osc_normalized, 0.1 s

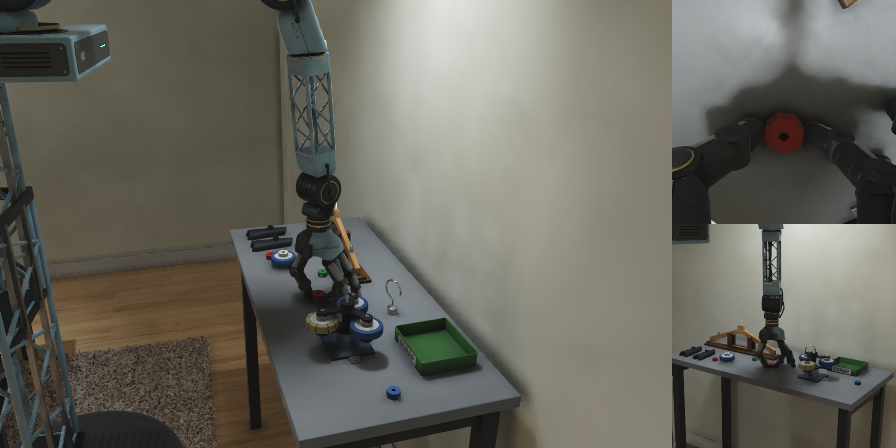R 641 15 24, 0 -1 -100, 83 -55 0, 31, tips 0 -29 176, 30 95 176, 0 26 178, -30 94 176. Camera 447 -1281 743, 17 91 -38, 98 -18 1

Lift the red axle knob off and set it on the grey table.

[0.003, -0.005, 0.064, 0.000, 0.000, 0.000, 0.45, 0.000, -0.026, 0.000, 0.000, 0.044, -0.019, 0.000, 0.028, 0.001, 0.000, 0.044, -0.019]
